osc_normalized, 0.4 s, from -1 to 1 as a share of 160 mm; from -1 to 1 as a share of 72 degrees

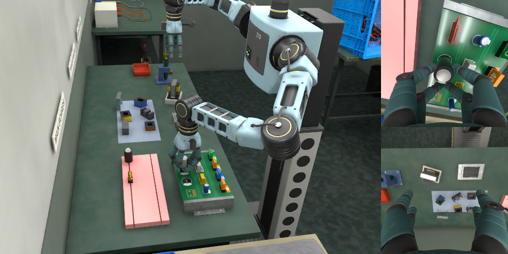R 361 -322 277, 0 0 -100, 0 100 0, 112, tips 19 -66 131, 19 66 131, -19 66 131, -19 -66 131. L 395 223 75, 1 2 -100, -97 -24 -1, 23, tips 18 19 130, 19 -20 131, -19 -6 130, -19 4 130. Base. Camera 596 1181 826, -18 -83 -52, -98 19 4

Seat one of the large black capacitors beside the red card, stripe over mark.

[0.000, 0.000, 0.000, 0.000, 0.000, 0.000, -1.00, 0.000, 0.000, 0.000, 0.000, 0.000, 0.000, 0.000, 0.000, 0.000, 0.000, 0.000, 0.000, -0.007, -0.001, -0.026, -0.009, 0.004, 0.000, 0.86, 0.000, 0.000, 0.000, 0.000, 0.000, 0.000, 0.000, 0.000, 0.000, 0.000, 0.000, 0.000, 0.000, 0.000, 0.000]
